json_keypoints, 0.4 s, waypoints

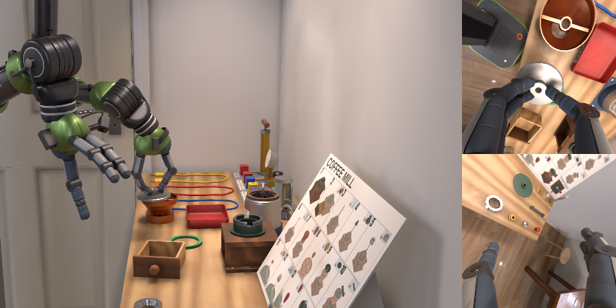R 447 -369 255, 59 -25 -77, 64 -45 63, 126, tips 0 -75 146, 12 74 147, -12 74 147. L 374 114 123, 0 0 -100, 85 53 1, 14, tips 0 17 144, 12 -14 146, -12 -13 146. Base. Camera 863 -1294 551, -20 95 -22, 98 21 1
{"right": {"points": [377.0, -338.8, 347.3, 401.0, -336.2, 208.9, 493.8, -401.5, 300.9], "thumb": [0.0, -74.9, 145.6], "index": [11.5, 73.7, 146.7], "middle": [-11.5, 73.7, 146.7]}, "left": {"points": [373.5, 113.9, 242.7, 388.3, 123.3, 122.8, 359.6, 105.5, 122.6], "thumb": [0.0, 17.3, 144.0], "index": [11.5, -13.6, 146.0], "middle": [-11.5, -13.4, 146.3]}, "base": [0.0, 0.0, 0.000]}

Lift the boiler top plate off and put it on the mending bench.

{"right": {"points": [377.7, -338.8, 346.9, 401.6, -336.2, 208.5, 494.5, -401.5, 300.4]}, "left": {"points": [372.5, 113.5, 156.8, 381.1, 118.8, 36.8, 364.1, 108.3, 36.8], "thumb": [0.0, -5.3, 133.2], "index": [11.5, 6.3, 137.1], "middle": [-11.5, 6.5, 137.4]}}
